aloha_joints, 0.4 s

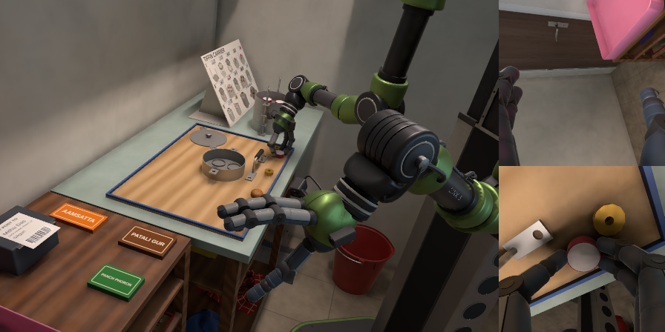R joints 72 -3 89 38 -97 76, 252 -522 27, -1 0 -100, -83 -56 0, 30, tips 0 -23 145, 12 24 146, -12 24 147. L joints 11 -6 129 0 -92 0, 565 317 324, 92 19 -34, -33 -6 -94, 126, tips 0 75 145, 12 -74 147, -12 -74 147. Torso joints 749. Base. Camera 672 670 663, -22 -84 -49, -97 19 12
[0.196, -0.106, 2.245, -0.002, -1.609, 0.000, 1.00, 0.000, 0.075, 0.145, 0.012, -0.074, 0.147, -0.012, -0.074, 0.147, 1.248, -0.048, 1.545, 0.670, -1.685, 1.320, 0.24, 0.000, -0.023, 0.145, 0.012, 0.024, 0.146, -0.012, 0.024, 0.147, 0.749, 0.000, 0.000, 0.000]

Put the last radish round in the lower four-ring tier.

[0.195, -0.105, 2.245, -0.003, -1.609, 0.000, 1.00, 0.000, 0.075, 0.145, 0.012, -0.074, 0.147, -0.012, -0.074, 0.147, 1.253, -0.033, 1.690, 0.655, -1.727, 1.535, 0.12, 0.000, -0.015, 0.143, 0.012, 0.017, 0.145, -0.012, 0.017, 0.145, 0.749, 0.000, 0.000, 0.000]
